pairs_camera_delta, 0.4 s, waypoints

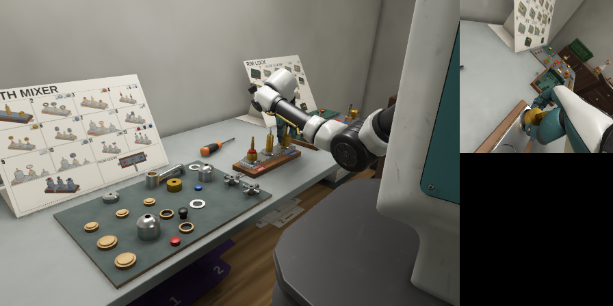R 184 -55 1065, -2 92 40, 52 -33 79, 31, tips 19 24 124, 24 68 126, 6 71 126, -10 43 56, -22 42 51. Base. Camera 434, 2 -92 -39

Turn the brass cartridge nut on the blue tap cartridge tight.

position x=+2 y=+1 z=-2 rotation rx=-0.1 ry=+0.5 rz=+0.2 grip=+5 thumb thumb_x=+0 thumb_y=-3 thumb_z=+0 index index_x=+0 index_y=+4 index_z=+0 middle middle_x=+0 middle_y=+4 middle_z=+0 ring ring_x=+0 ring_y=+0 ring_z=+0 little little_x=+0 little_y=+0 little_z=+0 | base forward=+0 left=+0 turn_left=+0.0
